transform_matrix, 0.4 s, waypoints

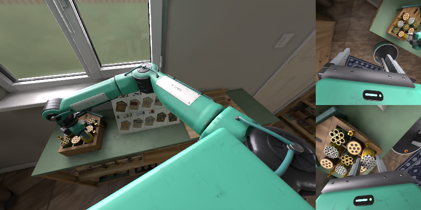R 536 184 135, 0 0 -100, -88 -48 0, 44. L 491 507 442, 0 0 -100, 0 -100 0, 110. Base. Head -28 48. Camera 124 -34 657, 59 -32 -74, -48 -88 0
right matrix: 0.481 -0.877 -0.004 0.536 -0.877 -0.481 0.005 0.184 -0.006 0.002 -1.000 0.135; gripper: 0.044
left matrix: 1.000 0.001 -0.002 0.491 0.001 -1.000 -0.001 0.507 -0.002 0.001 -1.000 0.442; gripper: 0.110
base: 0.000 0.000 0.000
head: -0.497 0.835

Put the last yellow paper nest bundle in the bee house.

right matrix: 0.480 -0.877 -0.003 0.536 -0.877 -0.481 0.005 0.184 -0.006 0.000 -1.000 0.096; gripper: 0.039
left matrix: 1.000 0.001 -0.001 0.491 0.001 -1.000 0.000 0.507 -0.001 0.000 -1.000 0.442
